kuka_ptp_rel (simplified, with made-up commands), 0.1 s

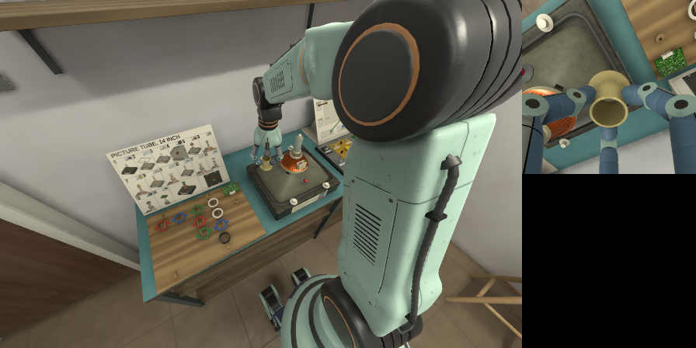R joints 7 9 104 2 57 -39, 431 -50 275, 0 1 -100, 86 51 1, 27, tips 0 -22 145, 19 11 145, -18 10 145. Torso joints 236. Base. Camera 42 175 739, 56 -29 -77, -46 -89 0

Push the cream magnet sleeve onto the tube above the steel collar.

PTP_REL {A1 2.29, A2 0.24, A3 -2.60, A4 0.35, A5 2.45, A6 -2.33}
GRIP(12.1)
